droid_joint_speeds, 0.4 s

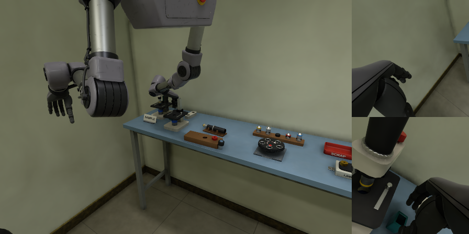R joints 9 -1 59 -40 -73 104, 430 -368 87, 0 0 -100, 0 -100 0, 42, tips 15 18 124, 23 75 125, 5 76 125, -11 40 66, -27 38 60. L joints -28 17 130 13 -64 3, 330 301 256, 1 -1 -100, -99 14 -1, 96, tips 15 12 123, 26 -105 124, 5 -106 125, -16 -106 122, -40 -102 103. Torso joints 681. Base. Camera -570 547 561, 67 -64 -37, -70 -71 -4

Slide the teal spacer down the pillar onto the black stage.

[0.05, 0.00, -0.21, -0.03, 0.12, 0.10, 0.55, 0.000, 0.000, 0.000, 0.000, 0.000, 0.000, 0.000, 0.000, 0.000, 0.000, 0.000, 0.000, 0.000, 0.000, 0.000, 0.00, 0.00, 0.00, 0.00, 0.00, 0.00, 0.00, 0.000, 0.000, 0.000, 0.000, 0.000, 0.000, 0.000, 0.000, 0.000, 0.000, 0.000, 0.000, 0.000, 0.000, 0.000, 0.000, 0.000, 0.000, 0.000]
